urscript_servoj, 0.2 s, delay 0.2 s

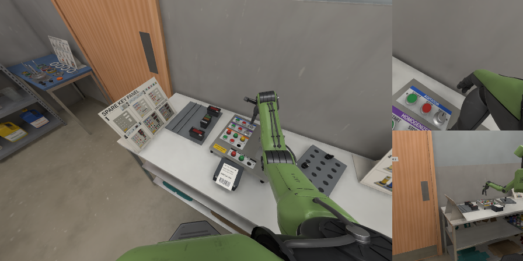R joints 42 24 65 -77 30, 660 -423 154, 0 0 -100, 75 -66 0, 96, tips 15 -11 123, 24 104 125, 6 102 125, -10 40 66. Torso joints 809. Base. Camera 127 -8 701, 64 -7 -76, -10 -99 0
servoj([0.7370, 0.4167, 1.1429, -1.3456, 0.5263])
rq_move(0)
set_thumb([0.015, -0.011, 0.123])
set_index([0.024, 0.104, 0.125])
set_middle([0.006, 0.102, 0.125])
set_ring([-0.010, 0.040, 0.066])
set_torso([0.809])
set_base([0.000, 0.000, 0.0000])

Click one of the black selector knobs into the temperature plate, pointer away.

servoj([0.7250, 0.4370, 1.1609, -1.3767, 0.5775])
rq_move(31)
set_thumb([0.015, 0.002, 0.125])
set_index([0.024, 0.095, 0.126])
set_middle([0.006, 0.097, 0.125])
set_base([0.000, 0.000, -0.0001])
